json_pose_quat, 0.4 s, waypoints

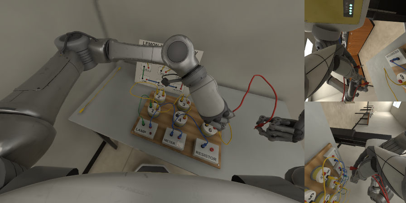R 312 -390 228, 38 74 -55, -89 45 -2, 0, tips 18 39 122, 20 61 123, 7 48 68, -11 47 60. L 295 -207 316, 5 -77 -64, 100 5 2, 0, tips 18 -41 122, 19 -61 123, 7 -49 68, -11 -47 60. Base. Camera 127 -1 617, 59 2 -81, 4 -100 0
{"right": {"position": [0.312, -0.390, 0.228], "rotation": [0.406, -0.467, 0.747, 0.243], "gripper": 0.000, "thumb": [0.018, 0.039, 0.122], "index": [0.020, 0.061, 0.123], "middle": [0.007, 0.048, 0.068], "ring": [-0.011, 0.047, 0.060]}, "left": {"position": [0.295, -0.207, 0.316], "rotation": [0.315, 0.625, 0.654, -0.287], "gripper": 0.000, "thumb": [0.018, -0.041, 0.122], "index": [0.019, -0.061, 0.123], "middle": [0.007, -0.049, 0.068], "ring": [-0.011, -0.047, 0.060]}, "base": [0.000, 0.000, 0.000]}

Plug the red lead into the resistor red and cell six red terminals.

{"right": {"position": [0.300, -0.411, 0.230], "rotation": [0.403, -0.467, 0.748, 0.245], "thumb": [0.019, 0.052, 0.117], "index": [0.022, 0.050, 0.118], "ring": [-0.011, 0.046, 0.060]}, "left": {"position": [0.276, -0.248, 0.236], "rotation": [0.292, 0.660, 0.626, -0.297], "gripper": 0.001, "thumb": [0.017, -0.053, 0.117], "index": [0.021, -0.051, 0.118]}}
